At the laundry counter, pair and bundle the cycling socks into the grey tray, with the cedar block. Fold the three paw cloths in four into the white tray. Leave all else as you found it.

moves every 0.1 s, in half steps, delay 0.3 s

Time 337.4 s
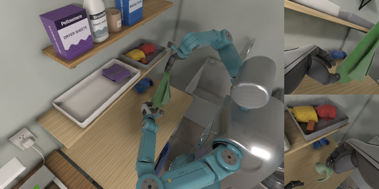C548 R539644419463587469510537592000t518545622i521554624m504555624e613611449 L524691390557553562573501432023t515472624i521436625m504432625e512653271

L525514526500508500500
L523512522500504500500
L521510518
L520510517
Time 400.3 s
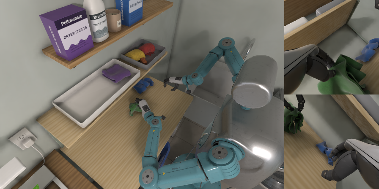C548 R554705445474595517414469541043t515518624i521576625m504576625e637634470 L501708405462569562536572441006t510460622i520440625m505437627e517690289

L514520475e514512475
L515520476503500500500
L515520476
L516520475
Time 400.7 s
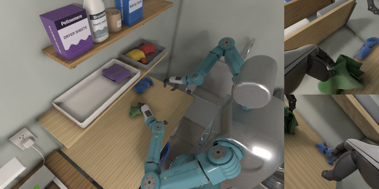C548 R554705445474595517414469541043t515518624i521576625m504576625e637634470 L504712400462568563535573442006t510460622i520440625m505437627e520692283

L515518473502500501500
L516516472
L518516473
L516516472
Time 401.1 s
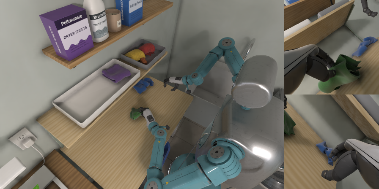C548 R554705445474595517414469541043t515518624i521576625m504576625e637634470 L507716394462567563535574442006t510460622i520440625m505437627e523695278

L518514473
L518514473
L518514473e508496478
L516514472
